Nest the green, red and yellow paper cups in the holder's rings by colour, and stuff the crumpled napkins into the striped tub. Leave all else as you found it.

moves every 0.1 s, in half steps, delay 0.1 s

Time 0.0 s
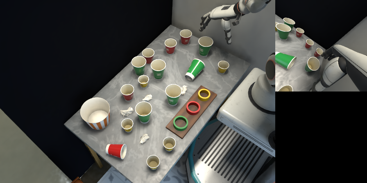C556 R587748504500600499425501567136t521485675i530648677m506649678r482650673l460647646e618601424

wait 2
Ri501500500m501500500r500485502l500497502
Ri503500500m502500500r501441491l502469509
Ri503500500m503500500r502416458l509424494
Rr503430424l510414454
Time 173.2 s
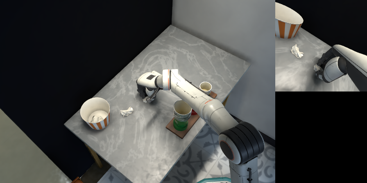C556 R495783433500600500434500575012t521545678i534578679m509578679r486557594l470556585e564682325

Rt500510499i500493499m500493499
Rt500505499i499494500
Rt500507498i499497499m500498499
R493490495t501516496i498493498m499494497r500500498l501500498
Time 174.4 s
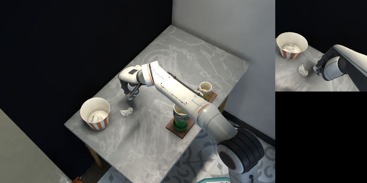C556 R472757421500600500434500575000t521553677i535572679m509573679r486558584l470557576e561680318

R409458453r499501496l500501497
R408460451
R410462450r500502498l500501498
R410472450l500501499
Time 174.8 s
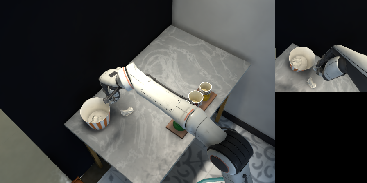C556 R452748411500600500435500576000t521553677i535572679m509573679r486559580l469559573e553683318

R407488450r500502499
R419510458498502501500r499502499
R443526469
R472524484
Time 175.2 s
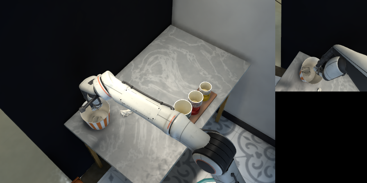C556 R435749402501600500435501576000t521553677i535572679m509573679r485561579l469559572e544687319

R491512495
hold
hold
hold
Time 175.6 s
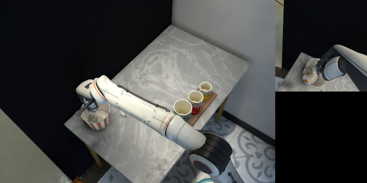C556 R433751401500600500435500576000t521553677i535572679m509573679r485561579l469559572e543687319

hold
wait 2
R503516500
R503538500
R503558500t501514495i497495497m500495496r500499502l501499502
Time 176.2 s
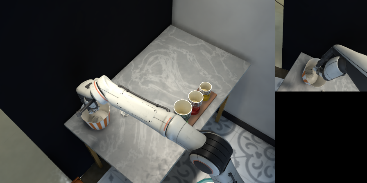C556 R433754401500600500435500576000t521553677i535572679m509573679r485561579l469559572e543687319

R503564500t500501498i499510501m500507498r500499506l501498505
R502558499t500492500i500515500m500515499r501495510l502496509
R502544499t500491501i500515501m500514500r500497511l501497509
R502522499t500491501i499512499m500511501
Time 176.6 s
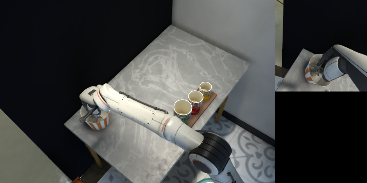C556 R434767401500600499435501576014t521549676i534584679m509584677r486557588l470556579e542688319

Rt500496500i499504499m500504500r500500503
Rt500499500i500499499m500500499r500500502l500500502
Rm500498500
Rt500501500
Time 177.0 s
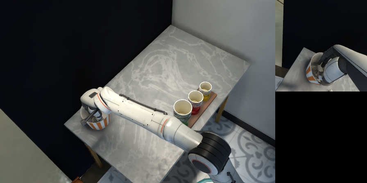C556 R434769401500600500435500576026t521543677i534590678m509590677r486557593l469555584e542688320

R508484504l501500500
R518460506500502500500
R532434510501504502500t500494500i500506500m500506500
R545416514500504500500t500489500i500511500m500512500
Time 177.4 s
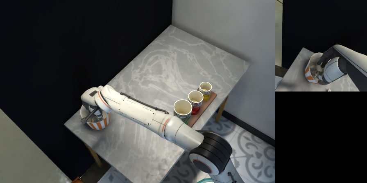C556 R436763402500600500436500577024t521544677i534589678m509589678r486557594l470555585e545686318

R565418522500506500500t500489500i500511500
R580436528500506500500i500507500m500507500
R592464530499506498500
R598492534499506498500
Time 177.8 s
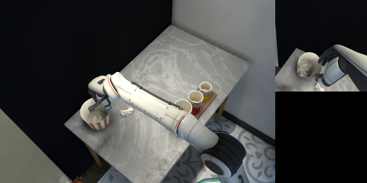C556 R450748407499600500439499579048t521532677i534601678m509601678r486557594l470555585e555681315

R588528531502506499500t500499500
R573560526502508499500
R547586516499508498500
R525600508499506498500
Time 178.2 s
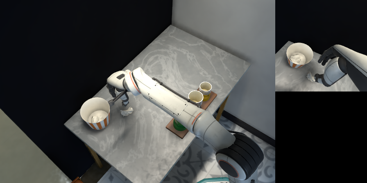C556 R468757413499600500444499583049t521531677i534601678m509602678r486557594l470555585e561679314

R510590502502504499500
R504574499502504499500
R502542499
hold
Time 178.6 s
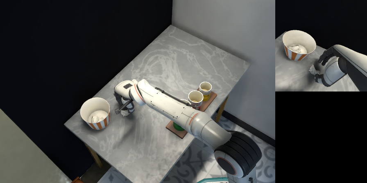C556 R470775414500600500446500584049t521531677i534601678m509602678r486557594l470555585e559680316

R502500499
hold
hold
R500498500
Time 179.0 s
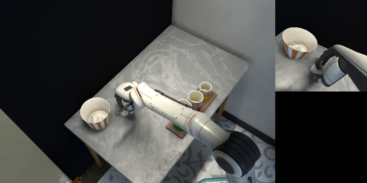C556 R470776414500600500446500584049t521531677i534601678m509602678r486557594l470555585e559680316

R500502500
R500516497
R500530497t500504500i500496500m500496500
R500534497t500506500i500495500m500495500
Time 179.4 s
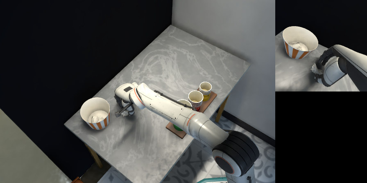C556 R469780414500600500446500584048t521532677i534601678m509601678r486557594l470555585e558681317

R500528497i500495500m500495500
R500516497t500505500i500494500m500495500
Rt500504500i500495500m500495500
Rt500504500i500494500m500495500
